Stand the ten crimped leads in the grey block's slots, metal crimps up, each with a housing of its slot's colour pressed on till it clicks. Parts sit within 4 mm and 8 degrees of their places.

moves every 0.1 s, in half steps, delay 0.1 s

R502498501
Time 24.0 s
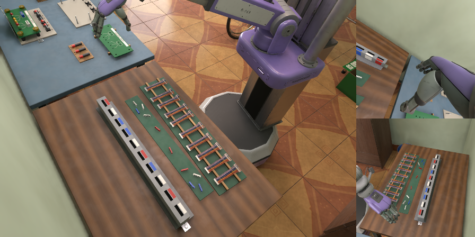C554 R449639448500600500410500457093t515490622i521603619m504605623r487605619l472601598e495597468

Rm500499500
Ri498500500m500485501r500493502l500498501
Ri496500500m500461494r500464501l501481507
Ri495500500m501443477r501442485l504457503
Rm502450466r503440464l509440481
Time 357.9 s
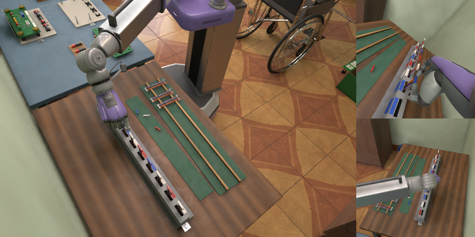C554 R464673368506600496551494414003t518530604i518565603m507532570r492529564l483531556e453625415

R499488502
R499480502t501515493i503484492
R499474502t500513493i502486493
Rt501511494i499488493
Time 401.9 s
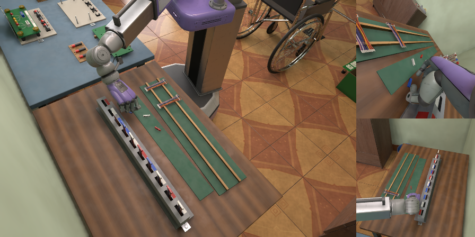C554 R463694401497599487583495445011t518527604i517569606m506536587r492532578l482532570e451642442

hold
hold
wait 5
R499504502500502500500
R499510502
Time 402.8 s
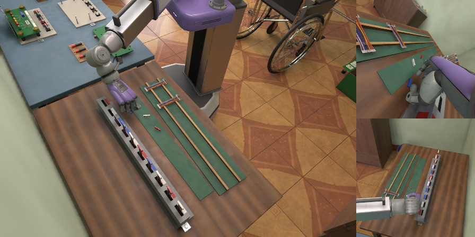C554 R463694401497599487583496445011t518527604i517569606m506536587r492532578l482532570e451642442

R499516502500502500500
R499516502
R499516502
R499514502
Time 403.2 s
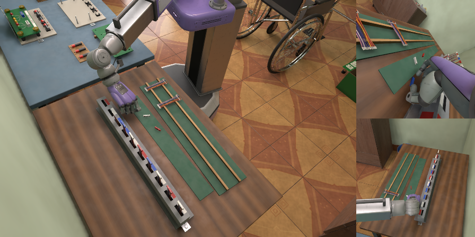C554 R463697401497599488583496444011t518527604i517569606m506536587r492532578l482532570e451644442

R501510503
R501504503
hold
Rt500502500i500498500
Rt500505500i501495499
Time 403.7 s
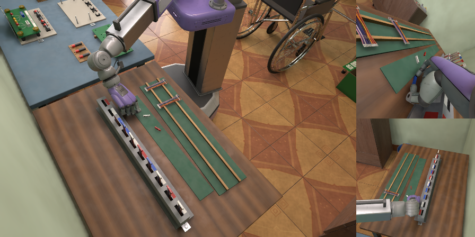C554 R463699401497599488583496444011t518527604i517569605m506536587r492532578l482532570e451646442

Rt500503499i501497499m500499498r500499498l501500499
Rt500503499i500497499m501498496r500499496l501499497
Ri500498499m501498496l501499496
Rm500498496r500499496l501499496
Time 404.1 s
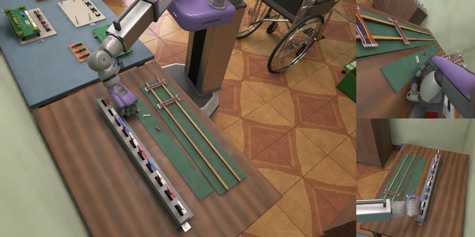C554 R463699401497599488583496444005t518530604i518565605m506535585r492531577l482532569e451646442

R500498500m500499496r500499496l501500497
Rt500502499i500497499r500499496l501500498
Rm500500497r500499496
hold
